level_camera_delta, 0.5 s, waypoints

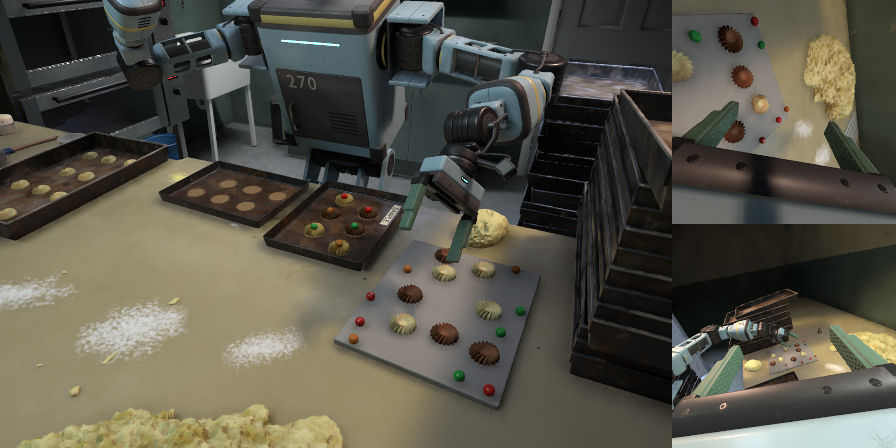R -282 33 1006, 74 7 -67, -67 -6 -74, 110. L 149 396 618, -38 64 -67, -72 -66 -22, 110. Base. Camera 546, 0 51 86, 100 1 0

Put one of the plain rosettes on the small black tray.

R500500500 L477521481477540446500
